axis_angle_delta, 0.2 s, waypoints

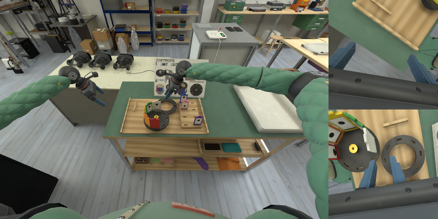R 755 -8 190, 0 43 -90, 100 0 0, 28. L 722 391 195, 16 -41 -90, -93 -37 0, 110. Base. Head 0 48. Camera 142 4 744, 66 0 -75, 1 -100 0

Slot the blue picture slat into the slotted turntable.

right position: 3.4 -4.3 -0.9; rotation: 0.99 0.06 -0.09 1.0
left position: 0.1 0.0 -0.1; rotation: -0.75 0.66 -0.05 0.1
base: 0.0 0.0 0.0
head: 0.0 -0.1
